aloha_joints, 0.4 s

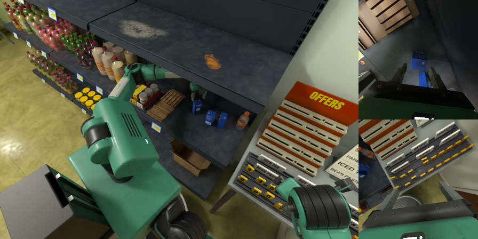R joints 131 85 -78 131 -73 114 -120, 357 -411 372, 41 -9 -91, -21 -98 0, 110. L joints 88 35 -80 87 88 -98 112, 653 187 137, 0 0 -100, 87 -49 0, 61. Torso joints 438. Base. Camera 39 -248 916, 43 41 -81, 71 -70 2
[1.533, 0.611, -1.404, 1.524, 1.530, -1.715, 1.960, 0.55, 2.293, 1.478, -1.369, 2.294, -1.267, 1.984, -2.089, 1.00, 0.438, 0.000, 0.000, 0.000]

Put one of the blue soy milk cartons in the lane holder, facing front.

[1.533, 0.604, -1.403, 1.518, 1.527, -1.715, 1.964, 0.55, 2.292, 1.478, -1.369, 2.295, -1.268, 1.984, -2.089, 1.00, 0.438, 0.000, 0.000, 0.000]
